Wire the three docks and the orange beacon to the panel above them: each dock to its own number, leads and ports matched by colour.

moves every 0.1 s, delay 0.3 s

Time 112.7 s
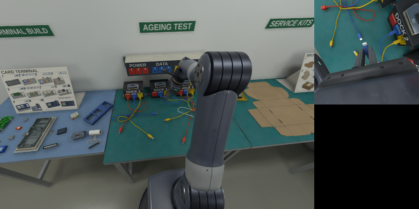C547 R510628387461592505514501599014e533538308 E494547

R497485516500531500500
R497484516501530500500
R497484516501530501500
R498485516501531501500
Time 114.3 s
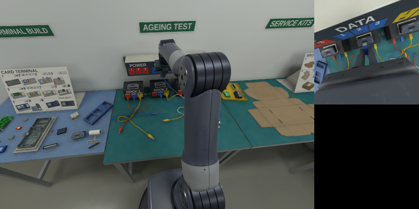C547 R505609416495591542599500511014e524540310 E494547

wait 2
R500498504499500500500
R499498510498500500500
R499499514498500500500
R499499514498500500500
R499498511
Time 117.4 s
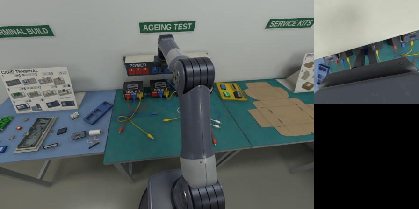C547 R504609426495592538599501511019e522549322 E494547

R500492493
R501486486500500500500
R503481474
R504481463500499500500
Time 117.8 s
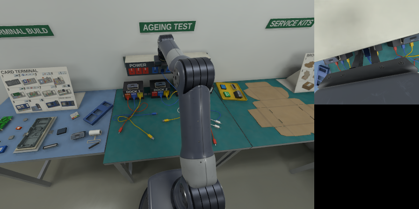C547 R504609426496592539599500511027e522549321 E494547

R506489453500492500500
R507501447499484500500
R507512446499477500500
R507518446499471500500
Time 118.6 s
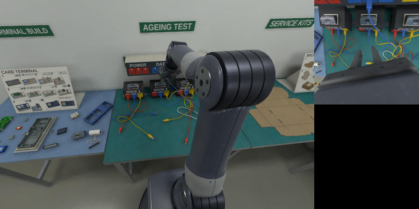C547 R508608391482592534588500548030e529532293 E494547

R506524456499469499500
R506527460499469499500
R506531469499469499500
R505536479499469499500
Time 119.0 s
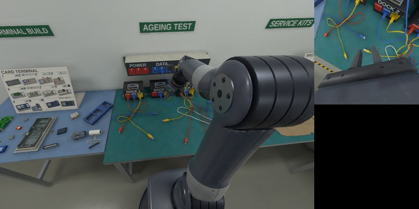C547 R511617370470593522559500581030e532529281 E494547

R505542496499470499500
R504546510500472499500
R503548515500477500500
R501543512500484500500
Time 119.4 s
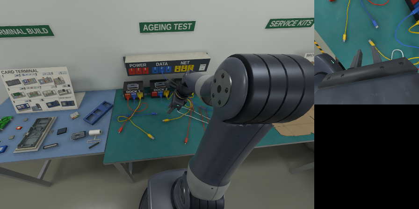C547 R513632359465594506517500599030e533529284 E494547

R501532507500491499500
R501518502501497499500
R501508499
R500503499
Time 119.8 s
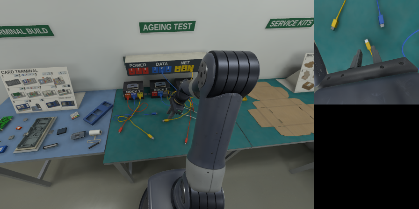C547 R514651364466594495486501599030e534537305 E494547

R500501500500500500500
hold
hold
hold
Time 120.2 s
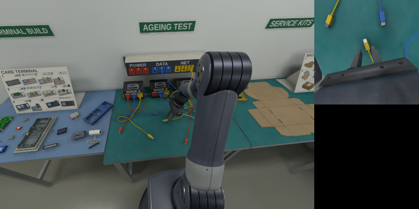C547 R514655364466594495485500599030e534539309 E494547

R498503499500498500500
R495507500500496500500
R494513500500496500500
R495516500500497500500
R498515499
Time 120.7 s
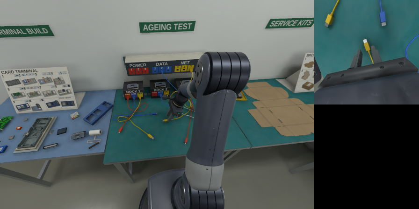C547 R514656364466594494483500599030e533540310 E494547

R500511499
hold
hold
R500501500500500500471
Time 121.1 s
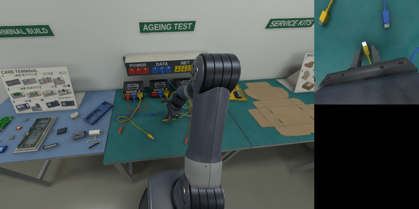C547 R512662364467594493480500598030e532543314 E494547

hold
hold
hold
R501501497
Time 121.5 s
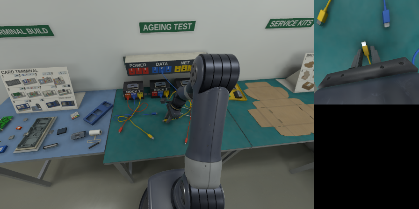C547 R512662365467594493480500598022e532543315 E494547

hold
hold
hold
R500494498
R501486497500501500500
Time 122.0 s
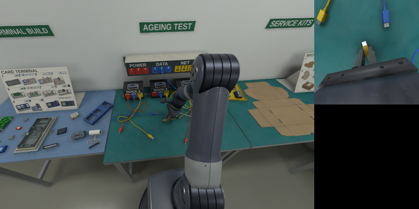C547 R512662365467594493480500598014e532543315 E494547

R504474491500505500500
R508467482500511500500
R514471470500520500500
R520479464500527500500
R527477475500529501500
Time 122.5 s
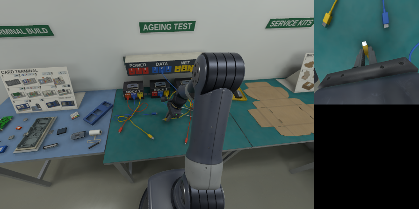C547 R513657363466594494483500598014e533540310 E494547

R532469491499529500500
R535464507499527500500
R535462517500524500500
R533462526500522500500
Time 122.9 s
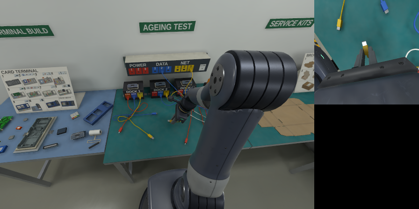C547 R521646351466594507519499598014e535531289 E494547

R530464531500521499500
R526468537500522499500
R522470542500524500500
R516475547500524500500
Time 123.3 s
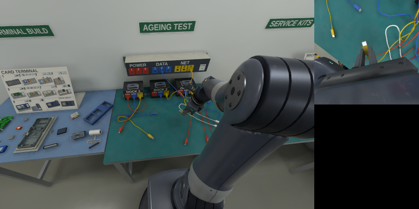C547 R536630358470594519553500585014e536528279 E494547

R510480552500525500500
R504486555501525500500
R500489555501524500500
R499490555501524499500
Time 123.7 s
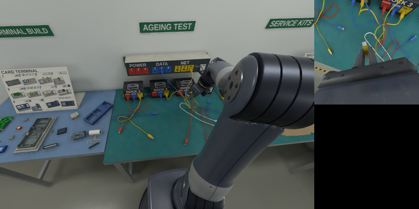C547 R545617375478594527579500562014e538530285 E494547

R498491554501522499500
R497494550501517500500
R497496543501511500500
R498498530500506500500
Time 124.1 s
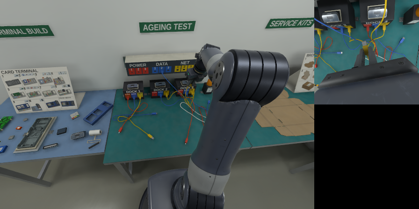C547 R546611399490594533596500529014e539535300 E494547

R498499517
R499499508
R500499503501500500500
R501499501
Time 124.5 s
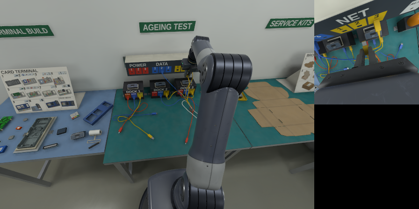C547 R544609417496594534599500511014e538543314 E494547

hold
hold
hold
hold
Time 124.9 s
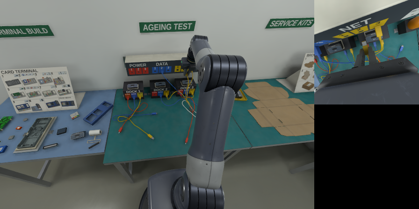C547 R544609420496594535599500511014e538544317 E494547

R500499499
hold
R499499499
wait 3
R500499503
R499499508
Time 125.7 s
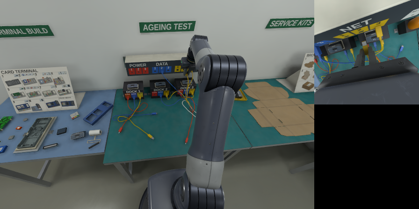C547 R544609420496594535599500511014e538544317 E494547

R498500512
R499499512501501500500
R499499510
R499499507
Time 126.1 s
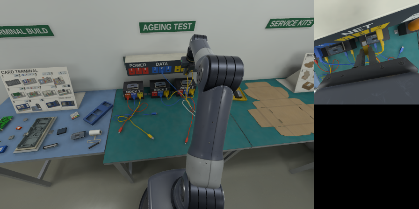C547 R543609423496594535599500511014e538546318 E494547

R499500507
R500499509
R499500511
R498500515
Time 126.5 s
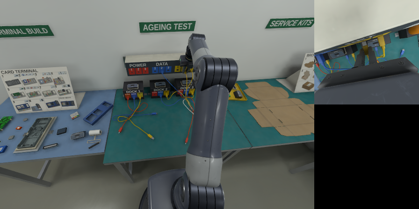C547 R543609427497594535599500510014e538549322 E494547

R498500517
R498500518
R498500516
R498501515
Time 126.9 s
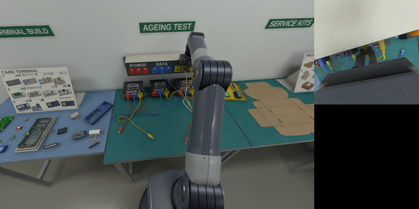C547 R543609430497594533599500510014e538553327 E494547

R498501509
R499500504
R499500503
hold
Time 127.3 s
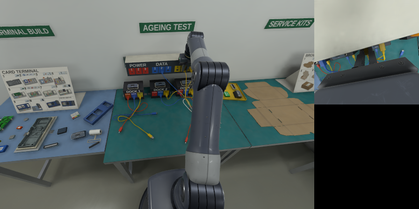C547 R543609431497595532599500510014e538555330 E494547

hold
R499500504502499501510
R499500504502499501505
R499500504502500500500
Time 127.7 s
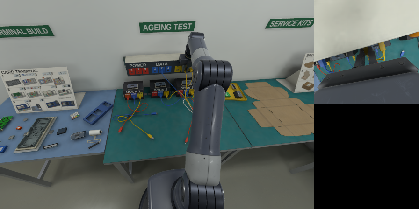C547 R543609430497594534599500510014e538553327 E494547

hold
R500498497501500500511
R501493492
R502487486500500500500
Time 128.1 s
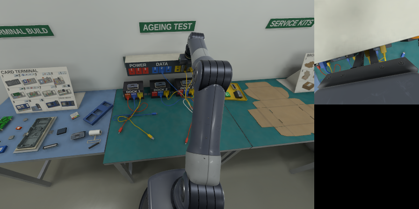C547 R542609431496593535599500511019e538553326 E494547

R504481475
R508480465
R521486462500502500500
R536496468500503500500
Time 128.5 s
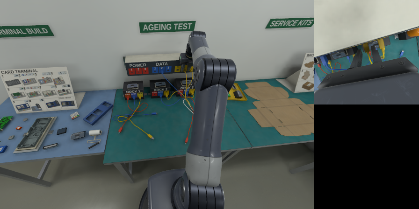C547 R543606427496593536599500511030e538550323 E494547

R548503476499504500500
R553508483499505500500
R554515487499508500500
R550522488500510500500
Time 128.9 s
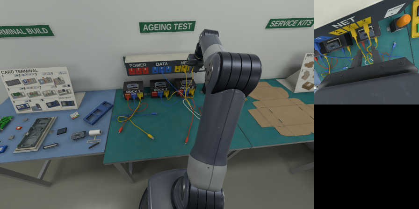C547 R554602413497593536600500508030e540540310 E494547

R543531490500512500500
R537539491500515500500
R529547493499517500500
R521550495499518499500
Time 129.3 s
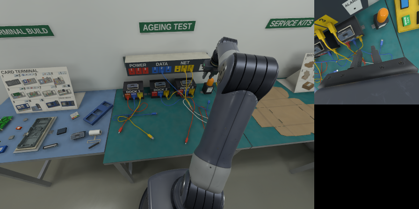C547 R576610408501593536600500495030e548541309 E494547

R518553495499518499500
R515552496500517500500
R512550496500515500500
R508544497500511500500
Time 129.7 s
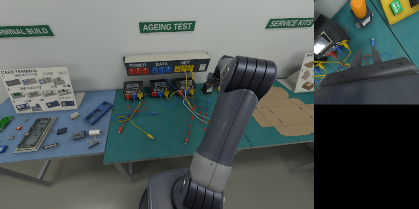C547 R588630406510594533595500470030e553544313 E494547

R505530498500506500500
R502518499
R500507499
R499504499
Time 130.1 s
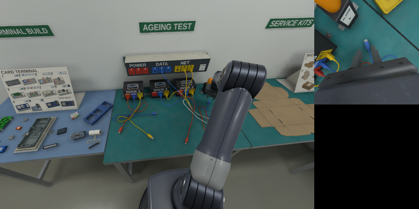C547 R593651405516594530588501452030e556551320 E494547

hold
hold
hold
R501502502
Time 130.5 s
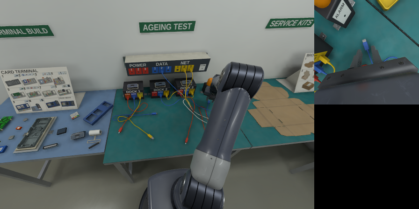C547 R593655405516594530587500451030e557553322 E494547

R502507504500499499500
R502513505500498499500
R501515504
R501514502501499500500
R501510500
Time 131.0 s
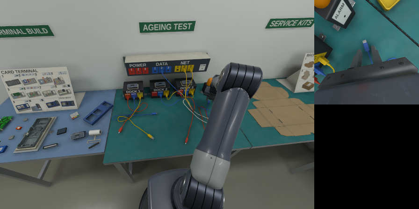C547 R594656406516594530588500452030e558555323 E494547

hold
hold
hold
R500502499499500500471
